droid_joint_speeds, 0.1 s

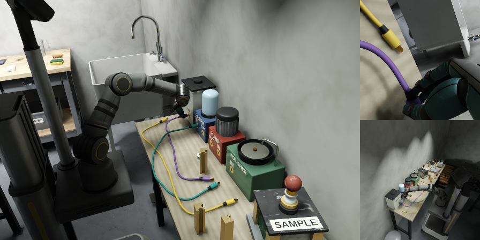R joints -45 41 -30 83 -110 -54 60, 518 305 51, 30 5 -95, -14 99 1, 12, tips 14 27 104, 18 51 106, 3 51 105. Torso joints 450. Base. Camera 126 -923 766, 25 83 -50, 95 -32 -5

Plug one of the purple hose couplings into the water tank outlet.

[0.06, 0.07, 0.00, -0.10, 0.00, -0.05, 0.01, 0.99, 0.011, 0.096, -0.061, 0.002, -0.066, -0.047, 0.009, -0.030, -0.021, 0.000, 0.000, 0.000, 0.00]
